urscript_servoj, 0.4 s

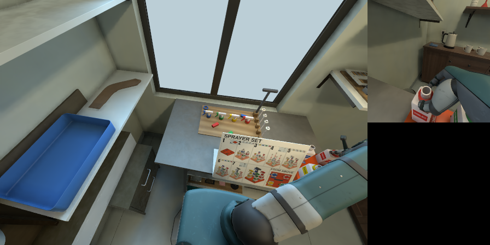R joints 56 57 80 -5 48, 501 -592 144, 55 -1 -84, -4 -100 -1, 20, tips 15 25 124, 15 76 125, 7 45 66. Torso joints 671. Base. Camera 14 186 855, 60 11 -79, 19 -98 0
servoj([0.9782, 0.9966, 1.3994, -0.0843, 0.8349])
rq_move(202)
set_thumb([0.015, 0.025, 0.124])
set_index([0.015, 0.076, 0.125])
set_middle([0.007, 0.045, 0.066])
set_torso([0.671])
set_base([0.000, 0.000, 0.0000])

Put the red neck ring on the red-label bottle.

rq_move(185)
set_thumb([0.015, 0.021, 0.124])
set_index([0.014, 0.080, 0.125])
